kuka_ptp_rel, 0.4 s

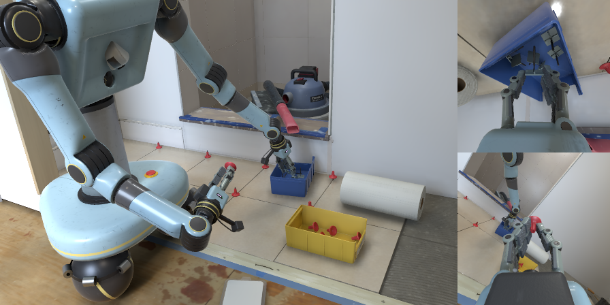R joints 33 -9 61 90 -99 -155, 433 47 383, -16 96 23, 73 -4 68, 10. L joints 28 32 33 -152 29 -137, 357 640 100, 16 35 -92, -91 42 0, 32. Torso joints 17. Camera 991 -816 888, -49 77 -40, 86 51 -7

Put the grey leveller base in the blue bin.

R: PTP_REL {A1 -0.05, A2 0.00, A3 0.04, A4 -0.01, A5 -0.01, A6 -0.02}
R: GRIP(6.9)
L: PTP_REL {A1 0.39, A2 -0.03, A3 -0.78, A4 0.36, A5 -0.44, A6 -0.62}
L: GRIP(19.8)
